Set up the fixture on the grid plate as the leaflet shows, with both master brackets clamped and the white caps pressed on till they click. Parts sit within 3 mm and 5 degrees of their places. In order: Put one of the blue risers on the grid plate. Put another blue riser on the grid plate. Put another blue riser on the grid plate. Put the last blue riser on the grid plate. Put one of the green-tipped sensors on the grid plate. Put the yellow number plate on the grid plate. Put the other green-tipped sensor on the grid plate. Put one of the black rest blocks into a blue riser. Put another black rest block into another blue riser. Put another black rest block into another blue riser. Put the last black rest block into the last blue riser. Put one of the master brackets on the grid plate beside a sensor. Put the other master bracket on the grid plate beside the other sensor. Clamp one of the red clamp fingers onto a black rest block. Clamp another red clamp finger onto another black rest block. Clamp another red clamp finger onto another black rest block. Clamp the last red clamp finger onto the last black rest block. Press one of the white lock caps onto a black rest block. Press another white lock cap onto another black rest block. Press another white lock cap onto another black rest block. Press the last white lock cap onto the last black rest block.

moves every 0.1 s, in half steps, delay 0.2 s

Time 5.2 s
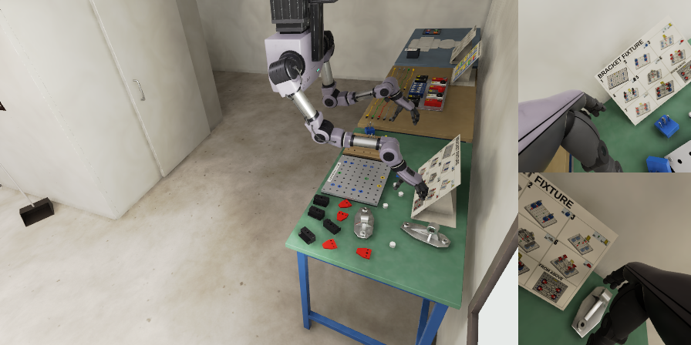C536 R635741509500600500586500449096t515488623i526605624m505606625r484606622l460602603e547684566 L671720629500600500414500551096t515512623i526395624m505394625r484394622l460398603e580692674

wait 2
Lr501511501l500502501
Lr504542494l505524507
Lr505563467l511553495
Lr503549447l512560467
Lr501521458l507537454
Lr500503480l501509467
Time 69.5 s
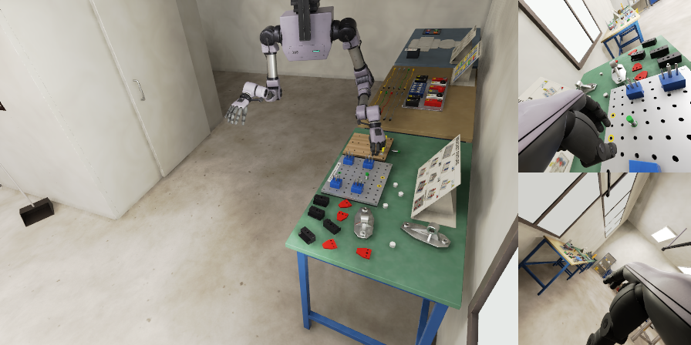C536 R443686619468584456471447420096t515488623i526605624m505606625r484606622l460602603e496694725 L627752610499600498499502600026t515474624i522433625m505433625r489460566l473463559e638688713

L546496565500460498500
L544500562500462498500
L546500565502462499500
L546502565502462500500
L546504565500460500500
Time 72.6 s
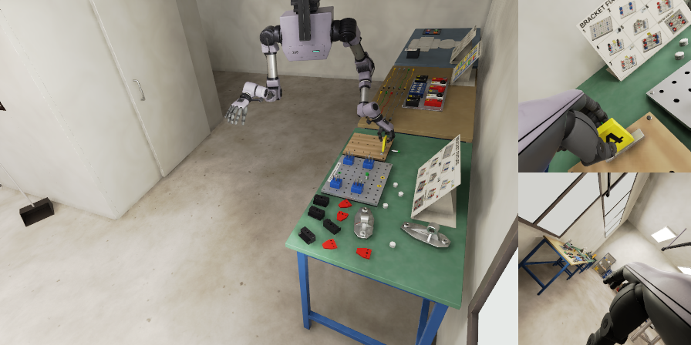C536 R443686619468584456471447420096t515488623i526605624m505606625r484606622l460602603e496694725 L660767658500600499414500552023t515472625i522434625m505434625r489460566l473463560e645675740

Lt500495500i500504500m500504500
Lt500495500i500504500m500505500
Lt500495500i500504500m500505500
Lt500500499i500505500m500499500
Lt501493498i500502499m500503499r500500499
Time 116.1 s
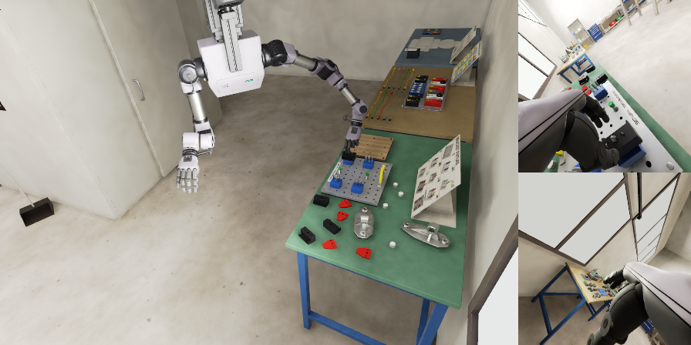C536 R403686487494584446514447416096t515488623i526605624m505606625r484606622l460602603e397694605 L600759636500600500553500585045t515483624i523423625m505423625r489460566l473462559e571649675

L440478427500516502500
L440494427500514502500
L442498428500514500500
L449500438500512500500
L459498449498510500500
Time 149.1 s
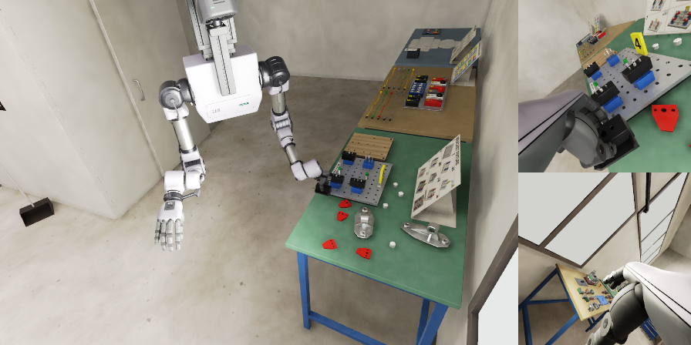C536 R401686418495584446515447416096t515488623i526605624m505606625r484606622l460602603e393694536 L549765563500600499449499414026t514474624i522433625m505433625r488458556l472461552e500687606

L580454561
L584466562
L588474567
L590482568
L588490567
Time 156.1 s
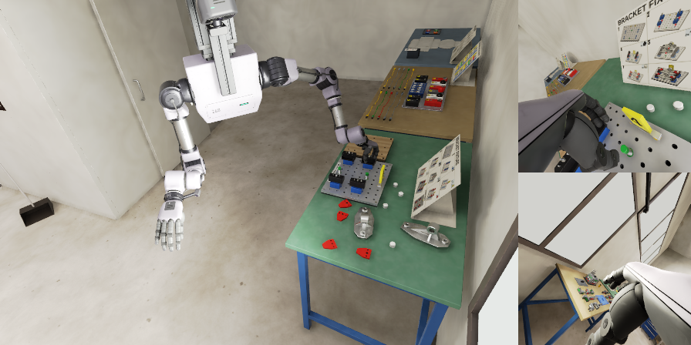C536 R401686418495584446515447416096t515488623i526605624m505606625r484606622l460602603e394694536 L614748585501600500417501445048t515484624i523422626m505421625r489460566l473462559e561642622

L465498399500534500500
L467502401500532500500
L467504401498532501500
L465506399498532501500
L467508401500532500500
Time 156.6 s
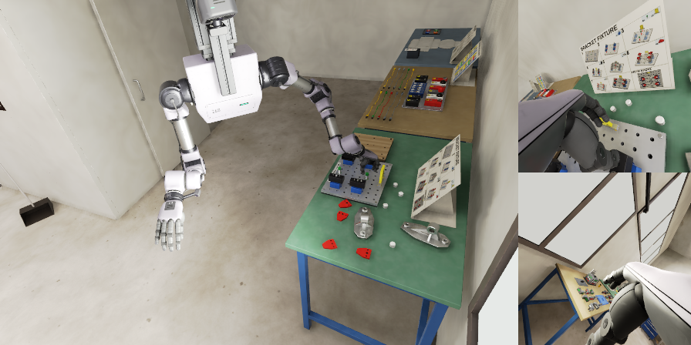C536 R401686418494584446515447416096t515488623i526605624m505606625r484606622l460602603e394694536 L605747558501600500404501472048t515484624i523422626m505421625r489460566l473462559e552658618

L465510401500532500500
L465514401500534500500
L468518404498534500500
L469528408498532500500
L470536414500530500500
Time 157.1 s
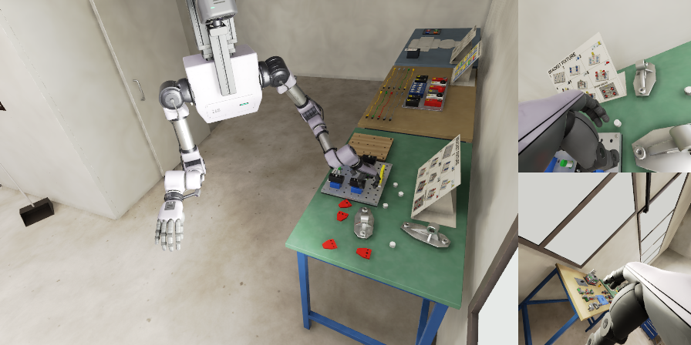C536 R401686418494584446515447416096t515488623i526605624m505606625r484606622l460602603e394694536 L595750532500600500400500502048t515484624i523422626m505421625r489460566l473462559e539677606

L473542427500528500500
L482546446498524500500
L491544471498518500500
L495538486500512500500
L497524495500506500500
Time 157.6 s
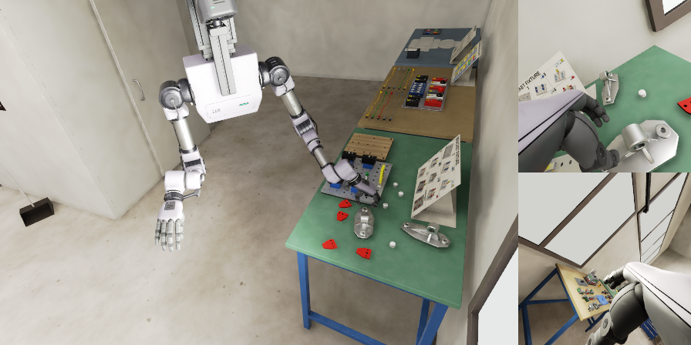C536 R401686418494584446515447416096t515488623i526605624m505606625r484606622l460602603e394694536 L589761513500600500404500527048t515484624i523422626m505421625r489460566l473462559e528687589

hold
hold
hold
hold
L501524502
L501548502
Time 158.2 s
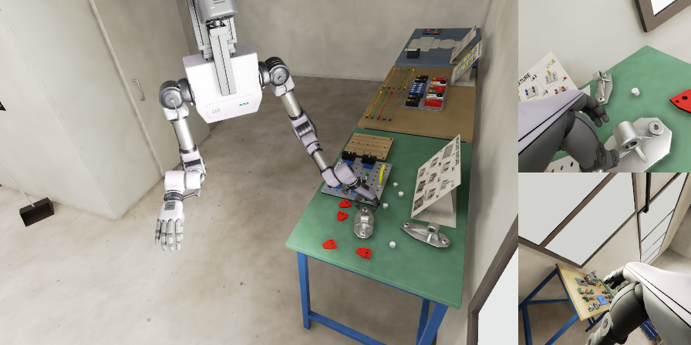C536 R401686418495584446515447416096t515488623i526605624m505606625r484606622l460602603e394694536 L589765511500600500405500531048t515484624i523422626m505421625r489460566l473462559e526689586

L498554501
L498546500
L500540500
L500538500
L500538500
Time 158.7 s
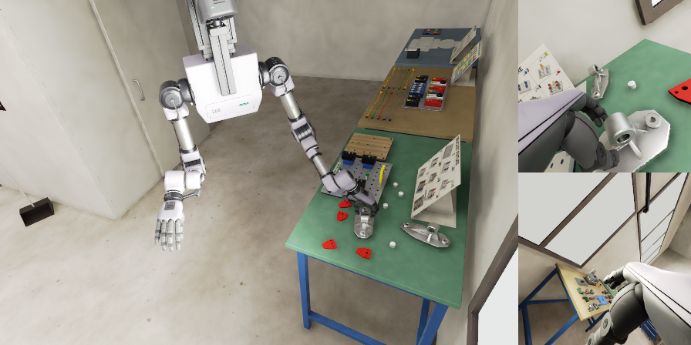C536 R401686418494584446515447416096t515488623i526605624m505606625r484606622l460602603e394694536 L589775512500600500405500531048t515484624i523422626m505421625r489460566l473462559e525690581

L500536500
L500520500
L500506502
hold
hold
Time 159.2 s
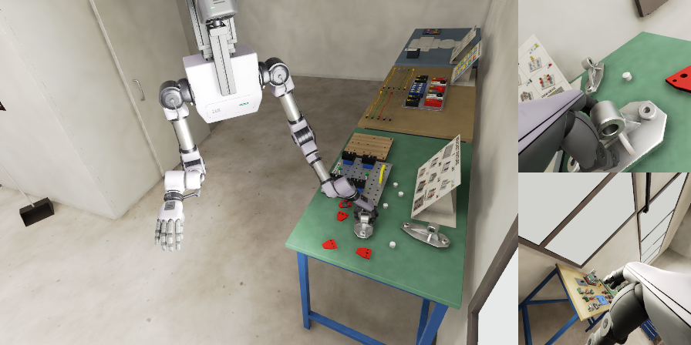C536 R401686418494584446515447416096t515488623i526605624m505606625r484606622l460602603e394694536 L589784512500600500405500531048t515484624i523422626m505421625r489460566l473462559e524691574

Lt500498500i500502500m500502500
Lt500495500i500505500m500505500
Li500505500m500505500
Lt500496500i499505500m500505500
Lt500497500i499505500m500505500
Lt500497500i499506500m500505500
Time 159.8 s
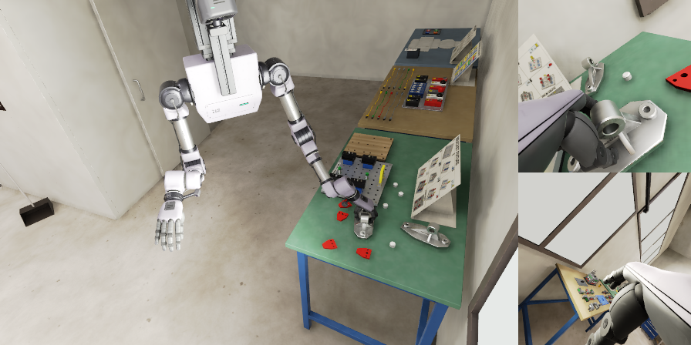C536 R401686418495584446515447416096t515488623i526605624m505606625r484606622l460602603e394694536 L589784512500600500405500531040t515481624i523426626m505426625r489460566l473462559e524691574

Lt500497500i499506500m500505500
Lt500496500i499506500m500505500
Li499506500m500505500
Lt500496500i499506500m500505500
Lt500496500i499506500m500505500
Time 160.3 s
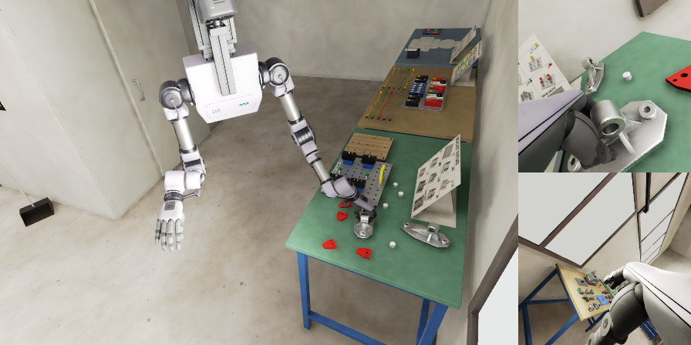C536 R401686418495584446515447416096t515488623i526605624m505606625r484606622l460602603e394694536 L589784512500600500405500531027t515476624i522435626m505433625r489460566l473462559e524691574

Lt500496500i500501499m500505500
Lt500496500m500505500
Lt500496500i500500499m500501499
Lt500496500m500500499
Lt501493498i500504499m500506498
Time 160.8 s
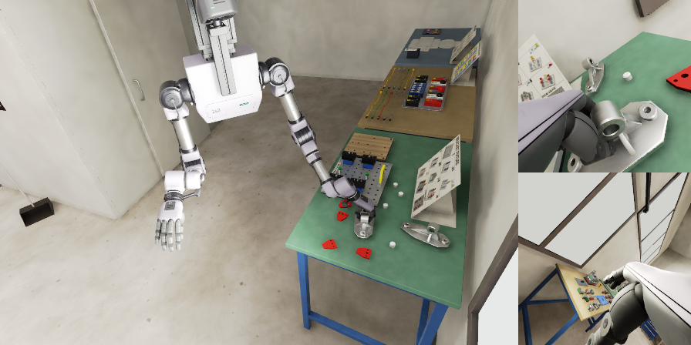C536 R401686418495584446515447416096t515488623i526605624m505606625r484606622l460602603e394694536 L589784512500600500405500531017t515471624i522439625m505439626r489460566l473462559e524691574

Lt502479492i499512496m500514494r500500497l500500498
Lt504466484i498519493m500521490
Lt505464482i498520492m500521489r500500497l500500497
Lt505464482m500522489r500500497
Lm500521489l500500498
Lr500500497l500500498
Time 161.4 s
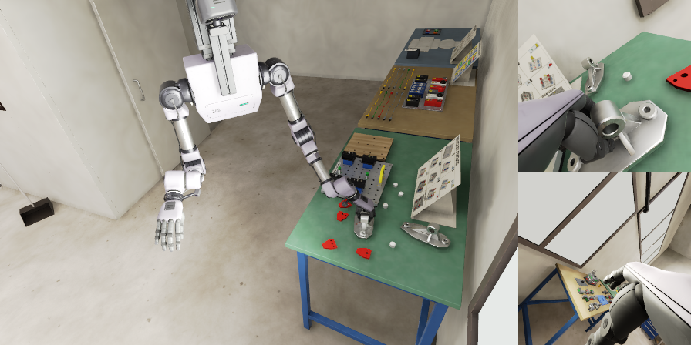C536 R401686418495584446515447416096t515488623i526605624m505606625r484606622l460602603e394694536 L589784512500600500405500531012t514467624i522440625m505440625r489460563l473462557e524691574

Lr500499497l500500498
L500498500
L500484500r500499498l500499498
L500468500500502502500
L503448497500506502500i498520491r500499498l500499498
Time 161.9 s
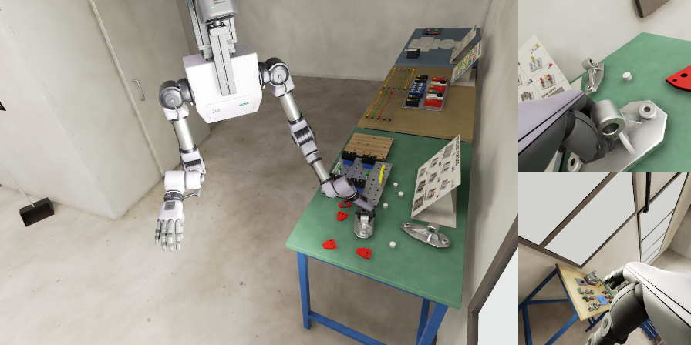C536 R401686418495584446515447416096t515488623i526605624m505606625r484606622l460602603e394694536 L588784512501600500405501531012t514467624i522440625m505440626r488459558l473462554e524691574

L507426496500508500500
L507416498500512500500
L504414501500516500500r500499499l500499499
L503412503500518500500
L503414503500516500500
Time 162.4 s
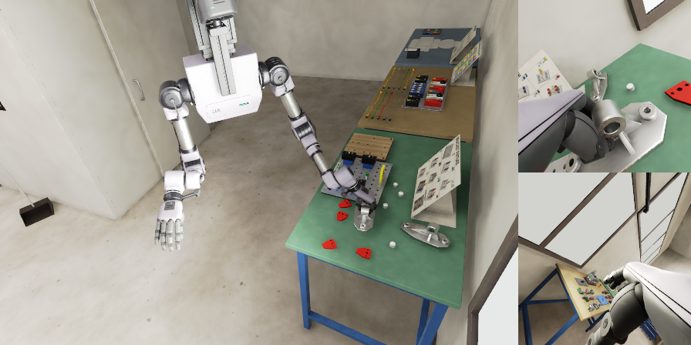C536 R401686418495584446515447416096t515488623i526605624m505606625r484606622l460602603e394694536 L588768512500600500407500538012t514467624i522440625m505440626r488458556l472461552e526689585

L505410505500518500500
L504412507500518500500
L506416516500516500500
L506424524500516500500
L508448535500514500500
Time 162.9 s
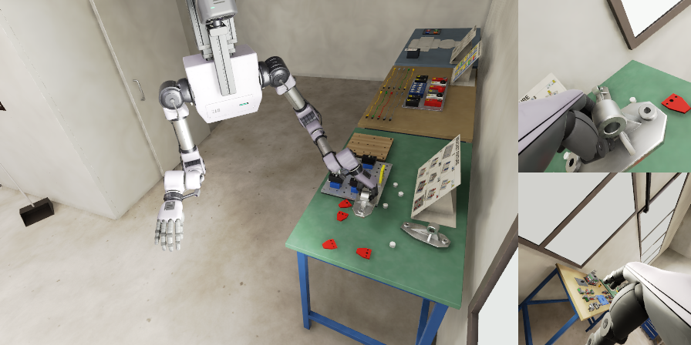C536 R401686418495584446515447416096t515488623i526605624m505606625r484606622l460602603e393694536 L589747514500600500415500552012t514467624i522440625m505440626r488457555l472460551e536681600

L508472541500512502500
L506490541500510502500
L506494532500508500500
L504494517
hold
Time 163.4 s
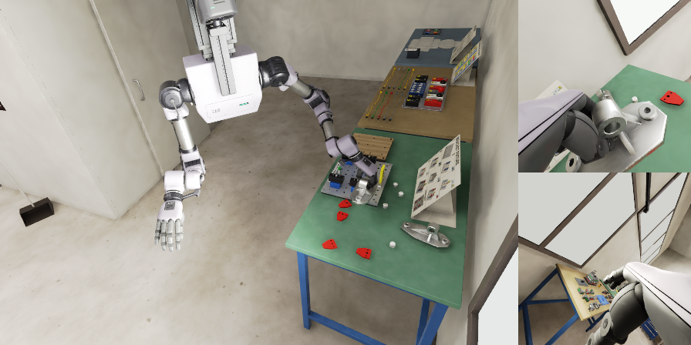C536 R401686418495584446515447416096t515488623i526605624m505606625r484606622l460602603e393694536 L590739524500600500421500561012t514467624i522440625m505440626r488457555l472460551e550664613

hold
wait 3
L504494499
hold
hold
hold
